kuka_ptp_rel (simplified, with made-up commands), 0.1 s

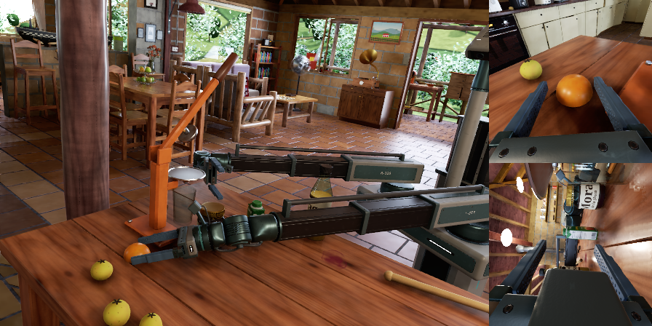R joints 14 207 219 91 -101 2, 865 -128 92, 5 100 2, -4 2 -100, 80. L joints 0 235 237 47 -23 130, 1142 92 21, 91 -30 -27, -31 -95 -1, 77. Torso joints 399. Camera 1265 896 521, -40 -86 -31, -92 39 10

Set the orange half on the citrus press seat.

L: PTP_REL {A1 0.02, A2 0.2, A3 0.1, A4 -0.08, A5 -0.06, A6 0.07}
L: GRIP(74.0)
